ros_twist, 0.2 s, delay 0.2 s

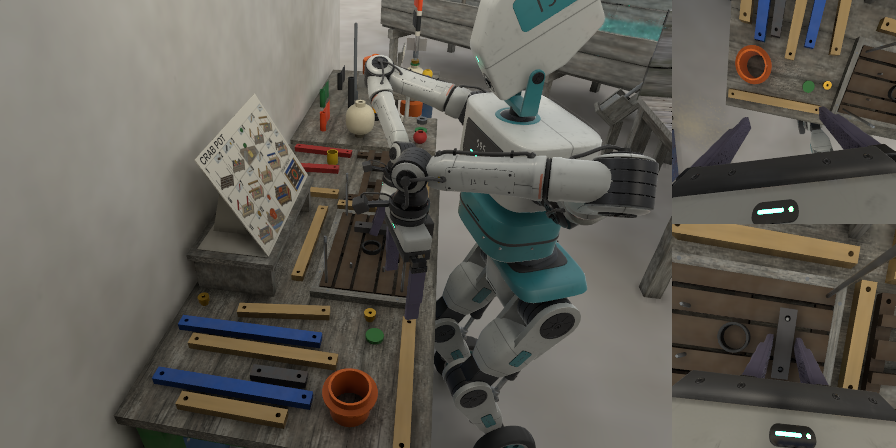R 353 -171 44, 24 -9 -97, -36 -93 0, 40. L 429 314 251, 0 0 -100, 0 -100 0, 128. Base. Camera 671 981 900, -14 -80 -58, -98 17 -1

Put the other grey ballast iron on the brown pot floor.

right_twist: {linear: {x: -0.001, y: -0.005, z: 0.057}, angular: {x: 0.00, y: 0.00, z: 0.00}}
right_gripper: {position: 0.044}
left_twist: {linear: {x: 0.021, y: -0.021, z: 0.040}, angular: {x: 0.00, y: 0.00, z: 0.00}}
left_gripper: {position: 0.128}
cmd_vel: {linear: {x: 0.000, y: 0.000}, angular: {z: 0.00}}
